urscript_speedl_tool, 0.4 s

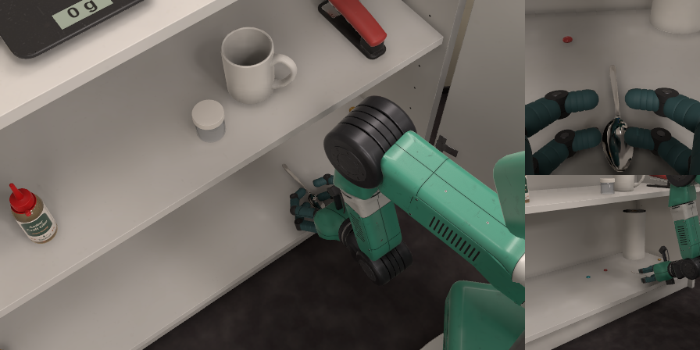R 30 1234 705, -48 42 77, 84 -1 54, 20, tips 18 -18 131, 18 18 130, -18 17 130, -18 -18 131. Camera 1359, -4 85 52, 100 5 0

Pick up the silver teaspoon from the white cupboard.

speedl(in_tool([0.026, 0.005, -0.010, 0.04, 0.00, -0.02]), a=5)
rq_move(237)
set_thumb([0.000, 0.015, 0.000])
set_index([0.000, -0.013, 0.000])
set_middle([0.000, -0.013, 0.000])
set_ring([0.000, 0.013, 0.001])
